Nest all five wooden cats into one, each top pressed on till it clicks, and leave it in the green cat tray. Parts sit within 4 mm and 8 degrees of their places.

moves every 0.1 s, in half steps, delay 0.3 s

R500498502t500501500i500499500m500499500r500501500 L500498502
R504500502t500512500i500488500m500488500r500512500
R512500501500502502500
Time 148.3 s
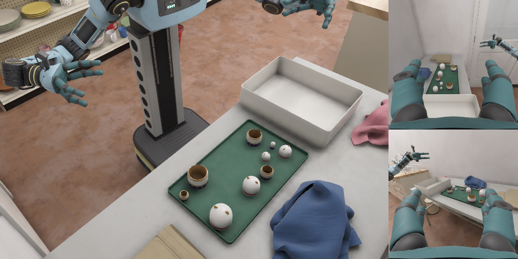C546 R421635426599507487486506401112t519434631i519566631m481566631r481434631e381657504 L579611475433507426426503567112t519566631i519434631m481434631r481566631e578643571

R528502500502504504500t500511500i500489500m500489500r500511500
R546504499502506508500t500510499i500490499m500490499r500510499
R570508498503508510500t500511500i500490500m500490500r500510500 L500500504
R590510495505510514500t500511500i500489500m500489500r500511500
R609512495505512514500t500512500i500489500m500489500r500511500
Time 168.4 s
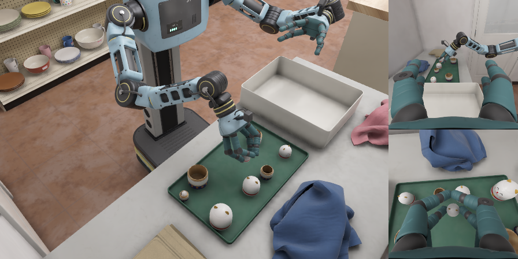C546 R528670385549572451429500429000t519490628i519504626m481518631r481481631e438663445 L579634475433507426426503567112t519566631i519434631m481434631r481566631e578666571

R381518443500466500500t500510496i500485493m500478491r500522491
R391526453500466500500t500510496
R408534468500470500500t500506498
R425536481500474500500t500501500i500499499m500483493r500517493
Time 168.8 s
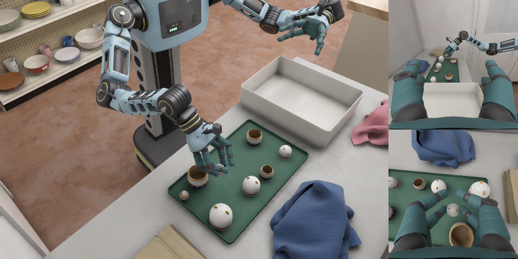C546 R509670374558572461445500417007t519486629i519510628m481518630r481481630e425661444 L579634475433507426426503567112t519566631i519434631m481434631r481566631e578666571

R446534491500480500500t500494503i500508504m500493498r500507498
R464526498500484500500t500492503i500511505m500497499r500503499
R480516501
R490508503t500500499i500501500m500490497r500510497
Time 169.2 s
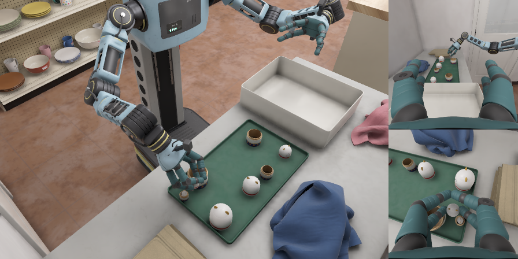C546 R494676368564572472460500409000t519490627i519504625m481517630r481481630e418661444 L579634475433507426426503567112t519566631i519434631m481434631r481566631e578666571

Rt500507497i500490495m500483493r500517493
Rt500511496i500485493m500478491r500522491
Ri500487494
Rt500504498i500493497m500479491
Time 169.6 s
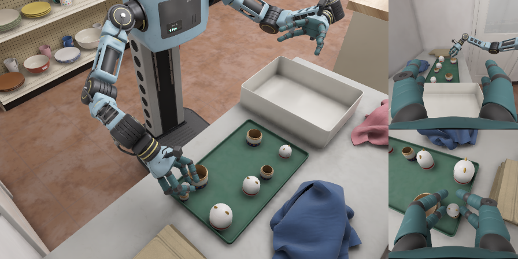C546 R490679368565572476465501406010t519485629i519512629m481518631r481481631e417661445 L579634475433507426426503567112t519566631i519434631m481434631r481566631e578666571

Rt500497501i500503502m500488496r500512496
Rt500492503i500511504m500497499r500503499
R502498504i500511504
Rt500496501i500506502m500494498r500506498
Rt500504498i500495498m500486495r500514495
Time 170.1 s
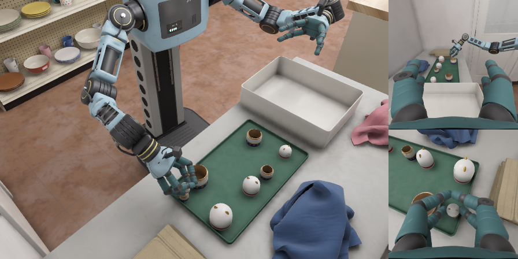C546 R490679368565572476465500406000t519490627i519503626m481517630r481481630e417661445 L579634475433507426426503567112t519566631i519434631m481434631r481566631e578666571

Rt500510496i500485493m500479491r500522491
Rt500510496m500478491r500522491
Rt500506498
Rt500501500i500498499m500483493r500517493
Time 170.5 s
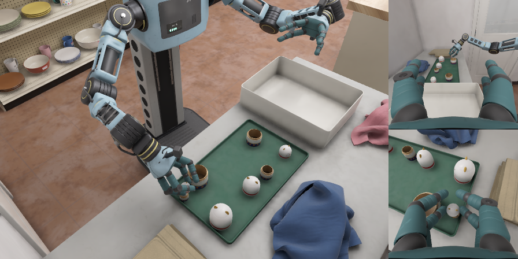C546 R490679368565572476465500406010t519485629i519511629m481518631r481481630e417661445 L579634475433507426426503567112t519566631i519434631m481434631r481566631e578666571

Rt500494503i500508504m500493498r500507498
R496500500t500492503i500511504m500497499r500503499
R492502500i500510504
R492510500t500500499i500501500m500490497r500510497
R492518500t500507497i500490496m500483493r500517494
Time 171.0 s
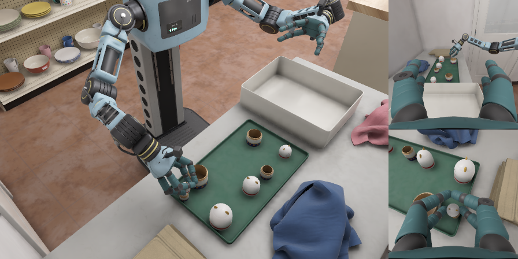C546 R490679368565572476465500406001t519488629i519506627m481518631r481481630e417661445 L579634475433507426426503567112t519566631i519434631m481434631r481566631e578666571

R494522500t500511496i500485493m500478491r500522491
R496520502i500487494
R498514502t500504498i500493496m500479491
R500508502t500497501i500503501m500488496r500512496
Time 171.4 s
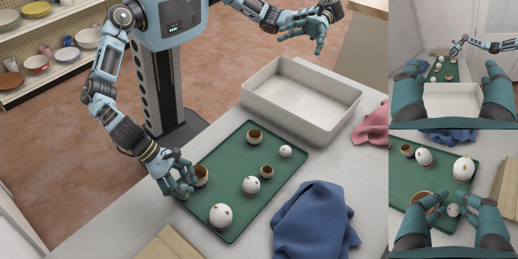C546 R489681368565572476465500406003t519488628i519507627m481518631r481481630e416662445 L579634475433507426426503567112t519566631i519434631m481434631r481566631e578666571

R500504502t500492503i500511504m500497499r500503499
hold
Rt500496501i500506502m500494498r500506498
Rt500504498i500494498m500486495r500514495
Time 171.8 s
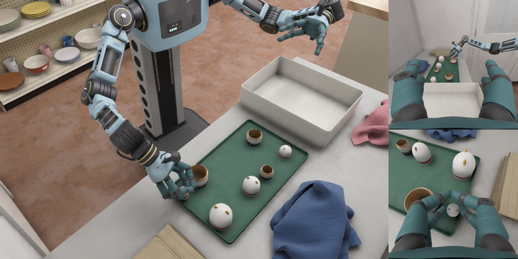C546 R489683368565572476465501406000t519490627i519504625m481517630r481482630e416663446 L579634475433507426426503567112t519566631i519434631m481434631r481566631e578666571

Rt500511496i500485493m500478491r500522491
hold
Rt500506498i500491496
R500500502t500501500i500498500m500483493r500517494
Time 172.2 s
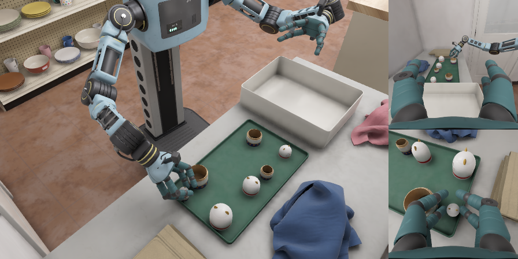C546 R489684368565572476465500406010t519485629i519511628m481518631r481481630e416663446 L579634475433507426426503567112t519566631i519434631m481434631r481566631e578666571

R500504502t500494502i500508503m500493497r500507498
R500506502t500491503i500511504m500497499r500503499
R500506502t500493502e498496498
R500506502t500499500i500501500m500491497r500509497
R498506502t500508497i500490496m500483494r500517494
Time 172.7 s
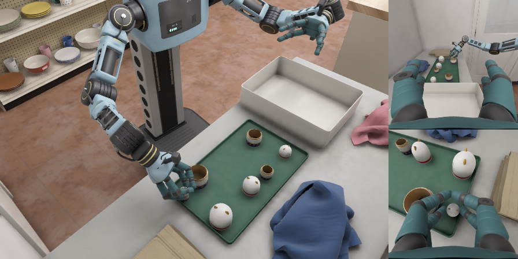C546 R489684368565572476465500406001t519488628i519506627m481518630r481481630e416663446 L579634475433507426426503567112t519566631i519434631m481434631r481566631e578666571

Rt500511496i500484493m500478491r500522491
Ri500487494
Ri500493496
Rt500498501i500503501m500488496r500512496
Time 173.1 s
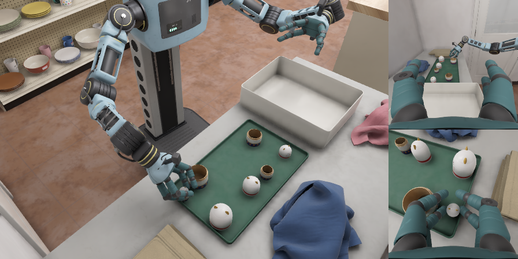C546 R489685368565572476465500406003t519488628i519507627m481518630r481482630e415662446 L579634475433507426426503567112t519566631i519434631m481434631r481566631e578666571

Rt500492503i500511504m500497499r500503499
hold
Rt500496502i500506503m500494499r500506499
R500504502t500504498i500495498m500486495r500514495
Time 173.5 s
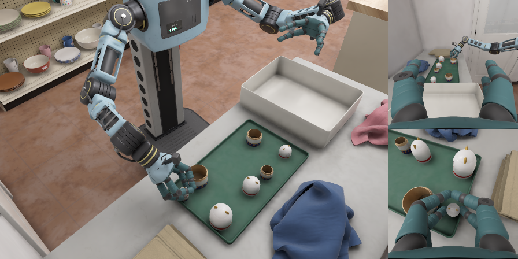C546 R489685368565572476465500406000t519490628i519504626m481518630r481482630e415662446 L579634475433507426426503567112t519566631i519434631m481434631r481566631e578666571

R500504502t500511495i500485493m500478491r500522491
hold
R500504500t500505498i500491496
Rt500500501i500498500m500483494r500516494
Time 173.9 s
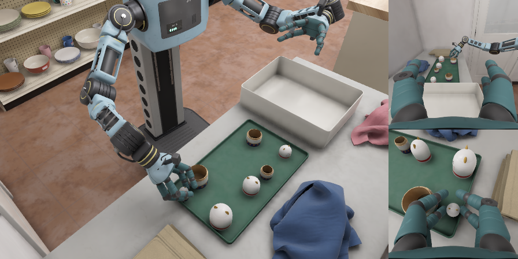C546 R489685368565572476465500406010t519485630i519511629m481518631r481481630e415663446 L579634475433507426426503567112t519566631i519434631m481434631r481566631e578666571

R498506500t500494503i500508504m500493498r500507499
Rt500492503i500511504m500497499r500503499
R498504502t500495501i500507502m500493498r500506498
Rt500502499i500497499m500487496r500513496
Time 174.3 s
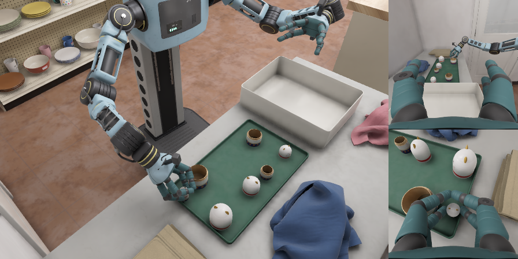C546 R489685368565572476465500406000t519490628i519504626m481518630r481482630e416663446 L579634475433507426426503567112t519566631i519434631m481434631r481566631e578666571

Rt500509496i500487494m500480492r500520492
Rt500509496i500486493m500479491r500521491
Ri500490495m500479491r500521491
Rt500501501i500499500m500483494r500517494
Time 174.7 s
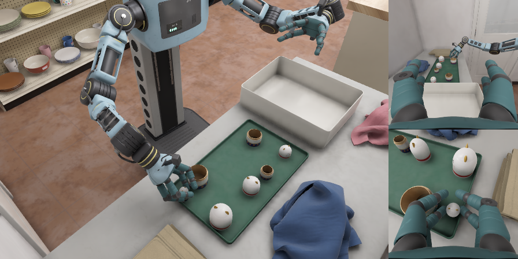C546 R489686368565572476465500406009t519485629i519511628m481518630r481481630e415663446 L579634475433507426426503567112t519566631i519434631m481434631r481566631e578666571

R500502502t500494503i500508504m500493498r500506498
R500504502t500492503i500511504m500497499r500503499
Rt500495501i500507502m500494498r500506498
Rt500502499i500498499m500487496r500513496
R500504502t500509496i500488494m500480492r500520492
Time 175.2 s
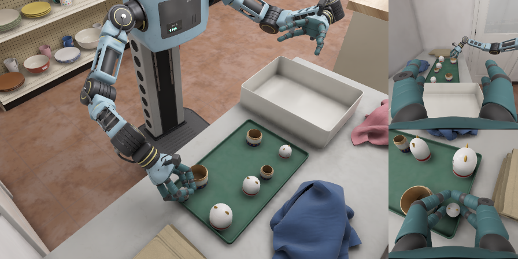C546 R489686368565572476465500406002t519488629i519506627m481518631r481481630e415663446 L579634475433507426426503567112t519566631i519434631m481434631r481566631e578666571

Rt500510497i500486494m500478491r500521492
Rt500507497i500490495r500521491
Rt500501500i500498499m500483493r500517494
Rt500494502i500508503m500493498r500507498
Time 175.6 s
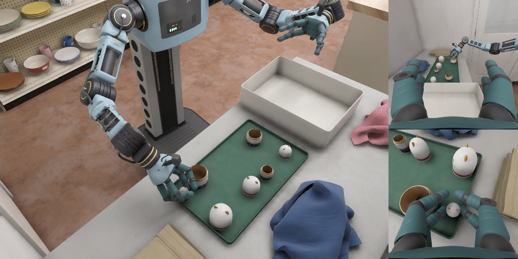C546 R489686368565572475465500406000t519490627i519505626m481518630r481482630e415663446 L579634475433507426426503567112t519566631i519434631m481434631r481566631e578666571

Rt500492503i500511504m500497499r500503499
Ri500510504
Rt500495501i500507502m500497499r500502499
R498498500t500495501i500508502m500500499r500499500
Rt500493501i500510502m500504500r500496501
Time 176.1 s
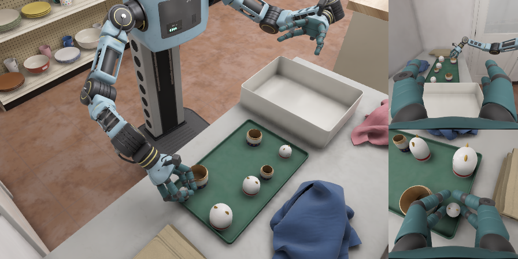C546 R489686368565572475465500406005t519487629i519508627m481519631r481482630e415663446 L579634475433507426426503567112t519566631i519434631m481434631r481566631e578666571

Rt500494501i500510502m500505501r500495501
Ri500507501m500505501r500495501
Rt500498500r500497500
R500494504
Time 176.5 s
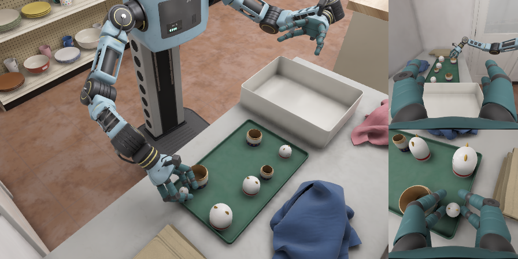C546 R489686368565572476465500406022t519480631i519518630m481520630r481480631e415663446 L579634475433507426426503567112t519566631i519434631m481434631r481566631e578666571

R500490504
R500478502
R500464502
R500454502
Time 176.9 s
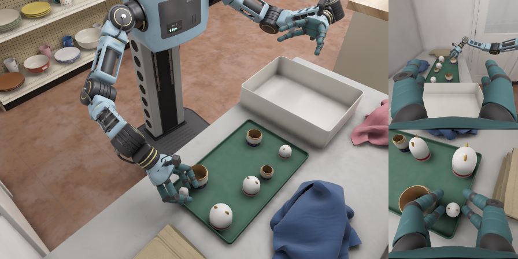C546 R489686368565572476465500406032t519476631i519524631m481524631r481475631e415663446 L579634475433507426426503567112t519566631i519434631m481434631r481566631e578666571

R500454504
R498460504
R498470504
R498480504
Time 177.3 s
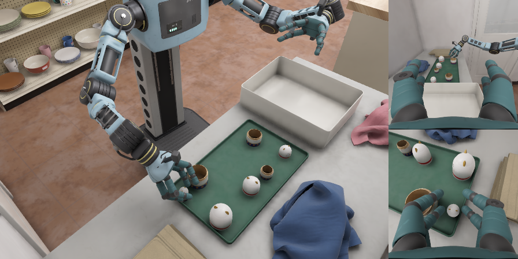C546 R489682368565572476465500406033t519476631i519524631m481524631r481475631e415661445 L579634475433507426426503567112t519566631i519434631m481434631r481566631e578666571

hold
hold
hold
hold
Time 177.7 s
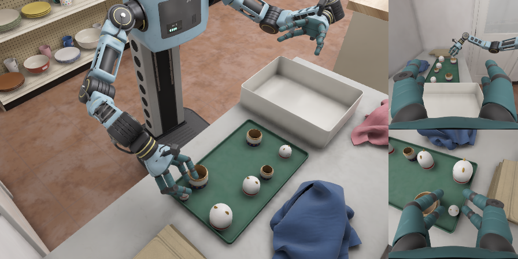C546 R489676368565572476465500406033t519476631i519524631m481524631r481475631e415660444 L579634475433507426426503567112t519566631i519434631m481434631r481566631e578666571

Rt500505500i500495500m500495500r500505500
hold
Ri500495500m500495500r500505500
Rt500505500i500495500m500495500r500505500
Rt500505500i500495500m500495500r500505500
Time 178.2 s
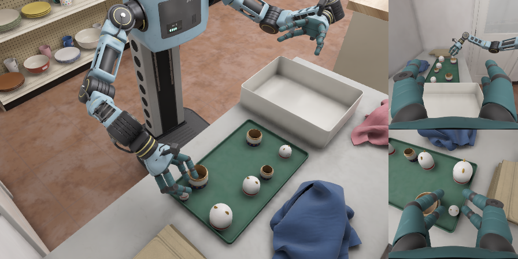C546 R489676368565572476465500406026t519479631i519522631m481522631r481478631e415660444 L579634475433507426426503567112t519566631i519434631m481434631r481566631e578666571

Ri500495500m500495500r500505500
Rt500505500i500495500m500495500r500505500
Rt500505500i500495500m500495500r500505500
Ri500495500m500495500r500505500
